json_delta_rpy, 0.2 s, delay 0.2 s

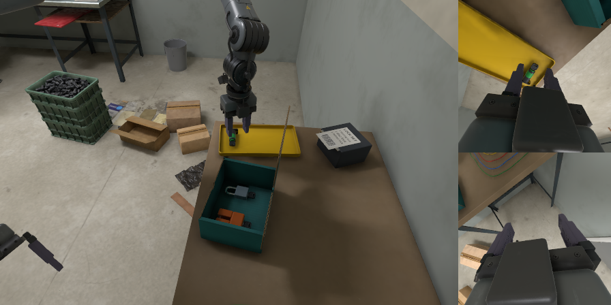R 328 -234 117, 71 3 -71, 1 -100 -3, 94. L 383 381 98, 0 0 -100, -59 -81 0, 44. Base. Camera 729 -185 651, -39 59 -70, 83 56 1

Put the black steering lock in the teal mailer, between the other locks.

{"left": {"position": {"x": -16.7, "y": 15.7, "z": -6.2}, "rotation": {"roll": 0.0, "pitch": 0.0, "yaw": -7.7}}}
